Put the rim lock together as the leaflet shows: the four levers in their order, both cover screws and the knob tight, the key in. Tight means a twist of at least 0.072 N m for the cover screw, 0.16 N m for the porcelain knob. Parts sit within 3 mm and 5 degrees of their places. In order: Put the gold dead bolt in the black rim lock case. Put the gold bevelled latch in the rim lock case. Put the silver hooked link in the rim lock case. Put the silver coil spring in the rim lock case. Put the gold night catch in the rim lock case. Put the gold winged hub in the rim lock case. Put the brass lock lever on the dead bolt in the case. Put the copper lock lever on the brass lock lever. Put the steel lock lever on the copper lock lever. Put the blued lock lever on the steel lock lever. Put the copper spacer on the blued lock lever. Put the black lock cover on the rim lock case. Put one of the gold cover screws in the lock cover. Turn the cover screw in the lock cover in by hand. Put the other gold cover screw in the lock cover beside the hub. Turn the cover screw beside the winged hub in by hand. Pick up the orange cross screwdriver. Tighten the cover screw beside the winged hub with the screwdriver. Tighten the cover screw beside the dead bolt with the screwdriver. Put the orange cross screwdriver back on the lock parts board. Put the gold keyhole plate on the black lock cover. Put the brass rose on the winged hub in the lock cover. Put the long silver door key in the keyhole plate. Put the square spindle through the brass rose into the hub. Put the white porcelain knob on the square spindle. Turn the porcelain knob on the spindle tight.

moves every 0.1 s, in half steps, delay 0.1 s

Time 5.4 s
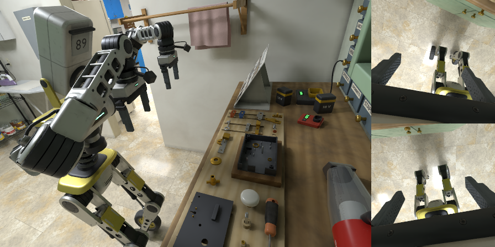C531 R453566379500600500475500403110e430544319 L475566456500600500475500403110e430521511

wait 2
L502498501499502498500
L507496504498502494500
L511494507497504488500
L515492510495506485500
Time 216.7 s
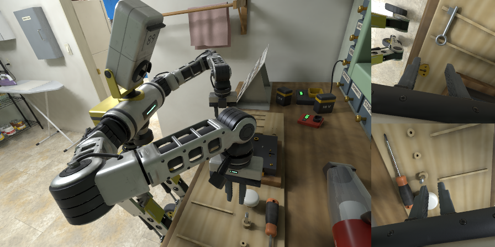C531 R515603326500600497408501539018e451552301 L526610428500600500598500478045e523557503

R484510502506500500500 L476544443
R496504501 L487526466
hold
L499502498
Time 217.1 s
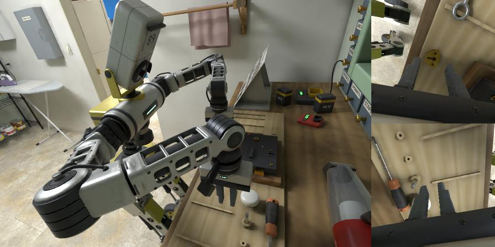C531 R511604327500600501408500539018e445555298 L521618417500600500598500478045e528560489

hold
hold
L500506500
L500516500
L500528500e502506499
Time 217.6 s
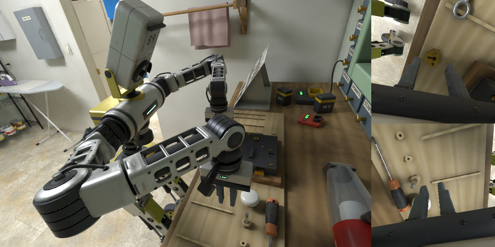C531 R511604327500600501408500539018e445555298 L521618417500600500598500478045e528560489

L499534498500498500500
L499528498
L502520499
L500510500
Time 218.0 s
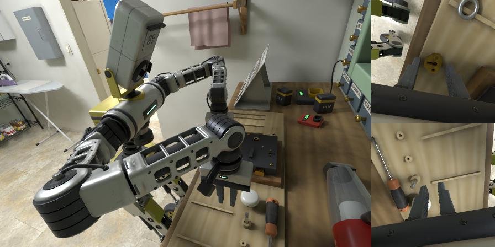C531 R511604327500600501408500539018e445555298 L521625417500600500598500479045e529562488

hold
L500500500
L500500500500500500460
L500500500500500500460
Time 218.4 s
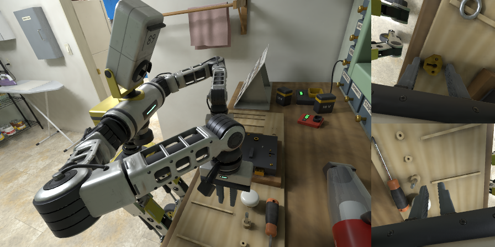C531 R511604327500600501408500539018e445555298 L521626417500600500598500479045e529563488

L500500500500500500470
hold
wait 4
L503482497500494500500
L510462492500484500500
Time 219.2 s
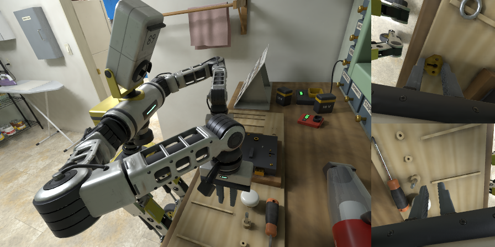C531 R511604327500600501408500539018e445555298 L520626417500600500598500479030e529563488

L520436479500460500500
L528418468500436500500
L536424460500418500500
L541444456500410500500e495460455
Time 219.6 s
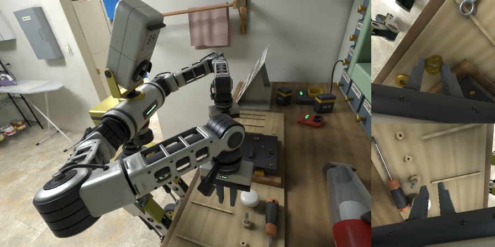C531 R511604327500600501408500539018e445555298 L525611412500600500599500516030e529557485

L542470454500406500500e496470452
L542490454500406500500e498484451
L542500454499406498500e498490451
L542502454499406498500
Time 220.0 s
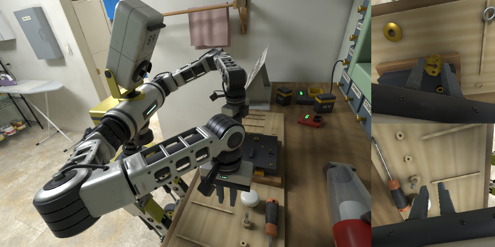C531 R511604327500600501408500539018e445555298 L535606402499600500564500576030e528551475

L542500454499406498500
L542500454500406500500
L542500454500406500500
L541500456499406498500
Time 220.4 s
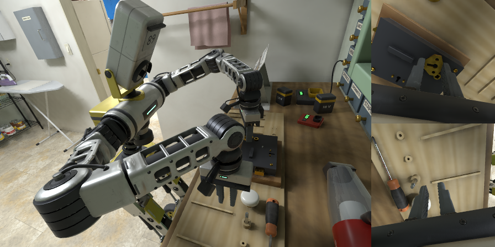C531 R511604327500600500408500539018e445555298 L543606392500600500507500600030e527550463

L541500456499406498500
L542500454500408500500
L540502454500410500500
L537504458499414498500
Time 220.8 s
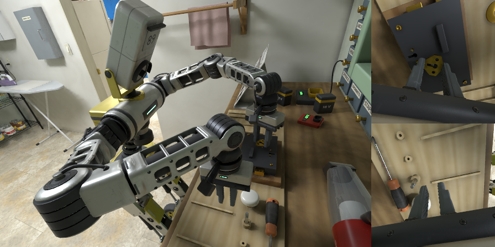C531 R511604327500600500408500539018e445555298 L553606381499600500434499575030e524551449

L529508469499436498500
L519514482500460500500
L509512490499480498500
L503506497
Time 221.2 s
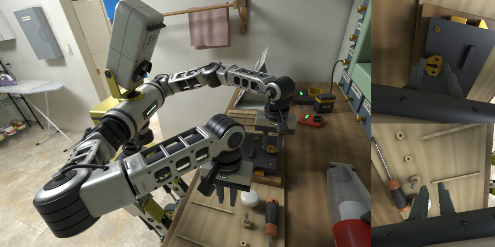C531 R511604327500600501408500539018e445555298 L558608375500600500409500541030e520556437

hold
L501498502500500500500
L500500500
L499504498
L499508498
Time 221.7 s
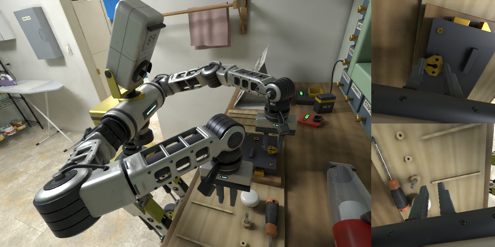C531 R511604327500600501408500539018e445555298 L558608375501600500408501539030e520556437

L500510500
L500510500
L500510500
L500508500
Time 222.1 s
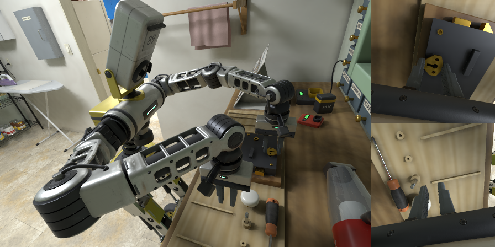C531 R511604327500600501408500539018e445555298 L558610375500600500408501540030e520557437

hold
L502502499498498501500
hold
L502500499500500500500
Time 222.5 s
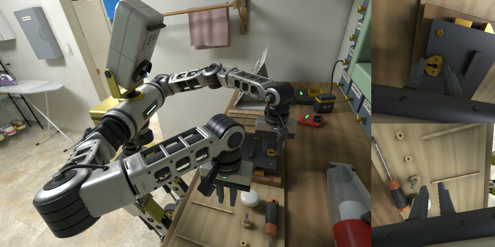C531 R511604327500600501408500539018e445555298 L558611375500600499408500539030e521557437

hold
hold
L502500499500500500515
L502500499500500500506
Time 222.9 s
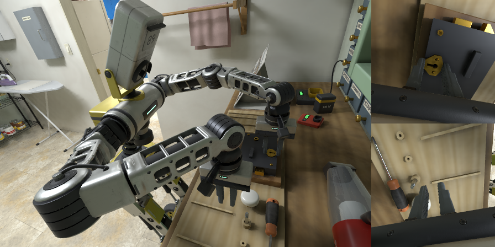C531 R511604327500600501408500539018e445555298 L558611375500600500408500539030e520558437

L500498500
L496484501
L491470504500502500500
L469472508500512500500
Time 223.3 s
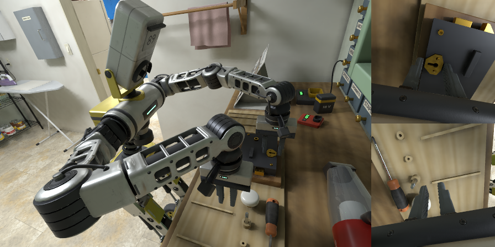C531 R511604327500600501408500539018e445555298 L558610375500600500408500539036e520557437

L442480516500522500500
L415490525500530500500
L398498529500536500522e508458565
L388508531500540500500
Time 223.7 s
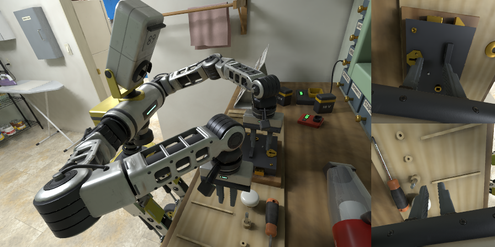C531 R511604327500600501408500539018e445555298 L546605378500600500415501552036e523550447

L388520531501542502500
L394542531501540502500
L403556527500536500500
L428550519501526502500
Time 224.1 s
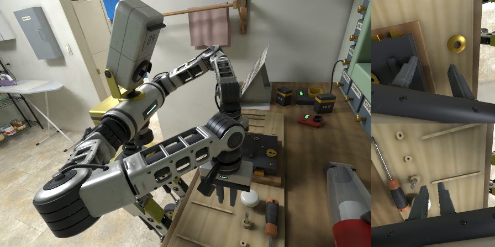C531 R511604327500600501408500539018e445555298 L523610385501600500435501576058e524545457

L457534510501514502500
L481518505501506502500
hold
hold
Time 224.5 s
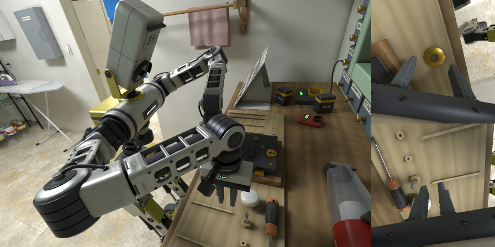C531 R511604327500600501408500539018e445555298 L512618388500600500445500584058e525546457

L500500500500500500500
Re499492498
L499506498
L499516498
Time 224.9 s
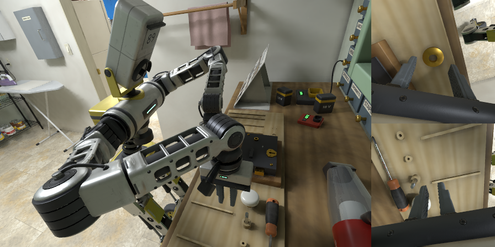C531 R511604327500600501408500539018e445554298 L512618388500600500445500584058e525546457

L499528498
L499534498
L500530500
L500520500
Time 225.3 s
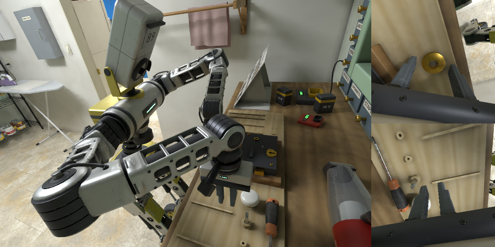C531 R511604327500600501408500539018e445554298 L511625388500600500445500584058e525548456

hold
L502502499
L502500499500500500460
L500500500500500500460
